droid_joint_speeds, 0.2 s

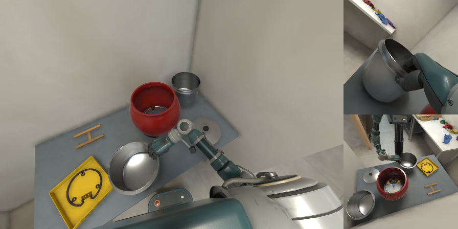R joints 3 22 -25 102 80 -83 -81, 318 24 162, -11 39 -91, -27 87 41, 0, tips 18 42 122, 20 54 125, 4 53 125, -12 55 121, -27 65 109. Torso joints 857. Base. Head -12 56. Camera 122 -17 817, 55 -11 -83, -21 -98 0

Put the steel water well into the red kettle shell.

[-0.07, 0.01, 0.13, -0.03, 0.32, -0.02, -0.26, 1.00, 0.000, 0.000, 0.000, 0.000, 0.000, 0.000, 0.000, 0.000, 0.000, 0.000, 0.000, 0.000, 0.000, 0.000, 0.000, 0.001, 0.000, 0.000, 0.00, 0.00, 0.00]
